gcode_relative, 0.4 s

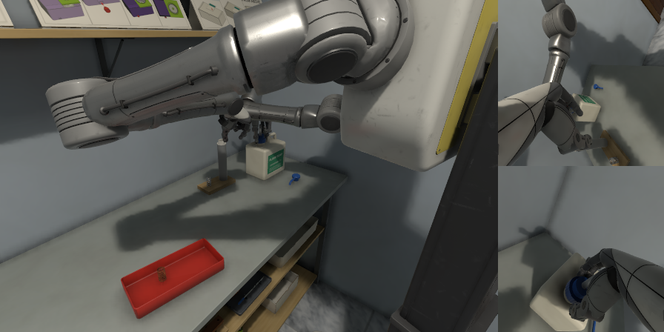R 759 -170 196, 0 2 -100, 37 -93 -2, 53, tips 13 16 134, 26 85 136, 7 86 136, -11 43 71. L 562 93 312, 48 -3 -87, 6 100 0, 25, tips 14 -22 134, 16 -80 136, 7 -47 80, -11 -44 71. Base. Camera -183 546 629, 74 -51 -44, -57 -82 0

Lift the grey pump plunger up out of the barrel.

T1 G91 G1 X0.7 Y-0.5 Z-0.5 A-0.2 B0.2 C-6.8 S42.4
T1 M100 (thumb) 1.7 5.1 0.0
T1 M100 (index) -0.8 -0.6 0.1
T1 M100 (middle) 0.0 0.1 0.1
T2 G91 G1 X0.0 Y-0.1 Z0.0 A0.0 B0.0 C0.0 S24.9
